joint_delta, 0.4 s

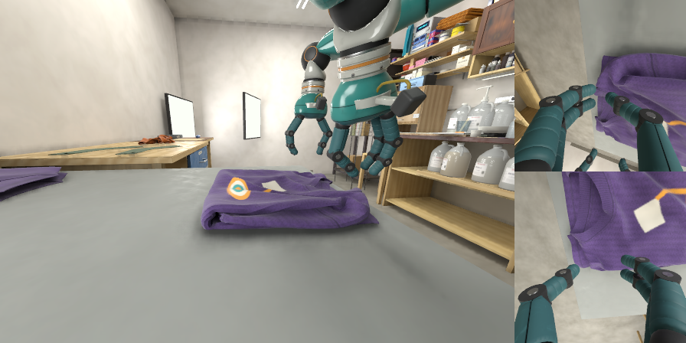R joints 54 120 -42 101 116 -72 -44, 404 -526 103, 2 2 -100, 66 75 3, 59, tips 0 -39 145, 12 37 147, -12 37 147. L joints 142 -18 -80 56 -75 60 151, 234 -408 96, -3 -37 -93, 66 69 -29, 13, tips 0 16 145, 12 -14 146, -12 -14 147. Torso joints 386. Base. Head -46 14. Camera 161 -67 161, 68 -70 -24, -72 -70 0

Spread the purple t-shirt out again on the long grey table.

R498485498489495500473485t500508500i500493500m500493500 L509502495523486495474527t500513500i500486500m500486500 B500500500
